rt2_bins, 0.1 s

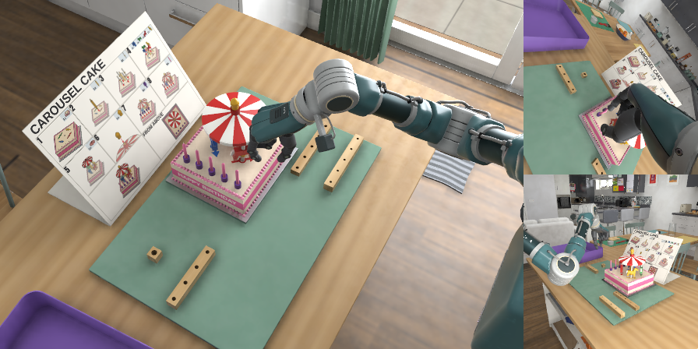R 551 -115 254, 4 -1 -100, 87 50 3, 17, tips 14 24 124, 15 69 126, 6 43 74, -10 41 66, -22 39 59. Base. Camera 225 450 1143, 29 -48 -82, -86 -52 0

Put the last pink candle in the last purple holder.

0 125 128 126 128 128 128 210 128 128 128 128 128 128 128 128 128 128 128 128 128 128 128 128 128 128
